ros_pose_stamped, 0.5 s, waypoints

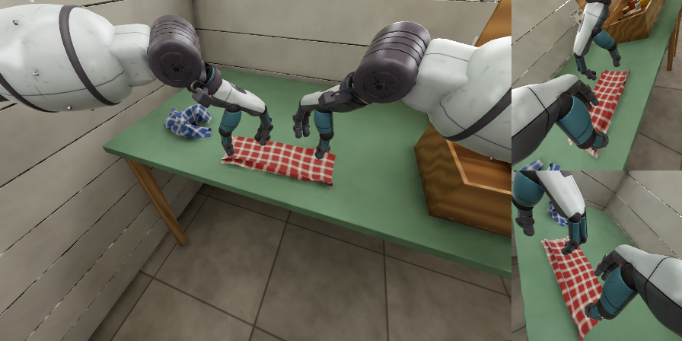R 703 15 106, 1 -1 -100, 80 61 0, 70, tips 21 13 153, 30 103 154, 6 103 154. L 644 171 108, -1 1 -100, -75 66 1, 70, tips 21 -13 153, 30 -103 155, 5 -103 155. Base. Camera 252 24 441, 66 21 -72, 30 -95 0
right_pose: {position: {x: 0.7027, y: 0.0150, z: 0.1065}, orientation: {x: 0.444, y: 0.896, z: -0.003, w: 0.005}}
right_gripper: {position: 0.0698}
right_thumb: {thumb_x: 0.0211, thumb_y: 0.0129, thumb_z: 0.1530}
right_index: {index_x: 0.0301, index_y: 0.1034, index_z: 0.1544}
right_middle: {middle_x: 0.0058, middle_y: 0.1030, middle_z: 0.1544}
left_pose: {position: {x: 0.6437, y: 0.1709, z: 0.1077}, orientation: {x: 0.413, y: -0.911, z: -0.005, w: 0.002}}
left_gripper: {position: 0.0701}
left_thumb: {thumb_x: 0.0210, thumb_y: -0.0127, thumb_z: 0.1531}
left_index: {index_x: 0.0300, index_y: -0.1033, index_z: 0.1545}
left_middle: {middle_x: 0.0054, middle_y: -0.1031, middle_z: 0.1546}
base: {forward: 0.0000, left: 0.0000, turn_left: 0.000}

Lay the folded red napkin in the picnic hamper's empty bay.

right_pose: {position: {x: 0.7728, y: 0.0590, z: 0.1320}, orientation: {x: 0.163, y: 0.987, z: 0.001, w: 0.000}}
right_thumb: {thumb_x: 0.0211, thumb_y: 0.0130, thumb_z: 0.1531}
right_middle: {middle_x: 0.0053, middle_y: 0.1029, middle_z: 0.1545}
left_pose: {position: {x: 0.6539, y: 0.1108, z: 0.1335}, orientation: {x: 0.130, y: -0.991, z: -0.002, w: 0.004}}
left_gripper: {position: 0.0695}
left_thumb: {thumb_x: 0.0211, thumb_y: -0.0127, thumb_z: 0.1531}
left_middle: {middle_x: 0.0054, middle_y: -0.1032, middle_z: 0.1546}
base: {forward: 0.0001, left: -0.0001, turn_left: 0.000}
